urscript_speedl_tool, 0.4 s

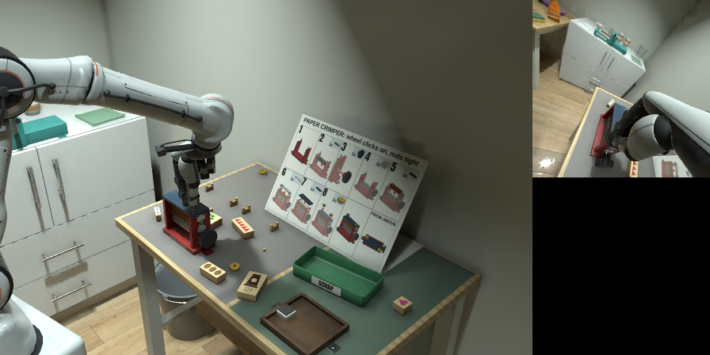R -188 672 1147, 1 100 0, -44 1 90, 0, tips 21 60 176, 34 72 178, 9 73 177, -14 58 81, -31 59 73. Base. Camera 831, 0 47 88, 100 0 0

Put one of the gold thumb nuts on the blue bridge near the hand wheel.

speedl(in_tool([-0.047, -0.092, 0.023, -0.01, 0.01, 0.16]), a=5)
rq_move(187)
set_thumb([-0.002, -0.072, 0.008])
set_index([0.001, 0.059, 0.003])
set_middle([0.000, 0.062, 0.005])
set_ring([0.000, -0.003, 0.017])
set_little([0.001, -0.007, 0.023])
set_base([0.000, 0.000, 0.000])
